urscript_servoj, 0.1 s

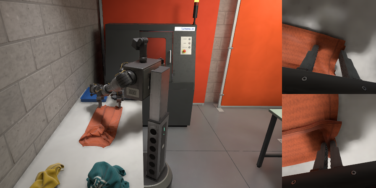R joints 80 12 -117 111 -66 -19 -22, 382 -107 19, 0 0 -100, 48 -87 0, 7. L joints 54 -17 -21 30 -69 -84 -57, 575 -21 23, -2 4 -100, 48 -88 -4, 46. Torso joints 796. Base. Camera -687 1372 934, 44 -81 -39, -87 -48 1
servoj([1.3924, 0.2104, -2.0450, 1.9380, -1.1512, -0.3386, -0.3795]) # right
rq_move(238) # right
servoj([0.9358, -0.2914, -0.3667, 0.5313, -1.1967, -1.4577, -1.0018]) # left
rq_move(148) # left
set_torso([0.796])
set_base([0.000, 0.000, 0.0000])

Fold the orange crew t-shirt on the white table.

servoj([1.3885, 0.2120, -2.0473, 1.9322, -1.1480, -0.3396, -0.3862]) # right
rq_move(242) # right
servoj([0.9813, -0.3176, -0.3951, 0.4387, -1.0883, -1.4413, -1.0850]) # left
set_base([0.000, 0.000, 0.0001])
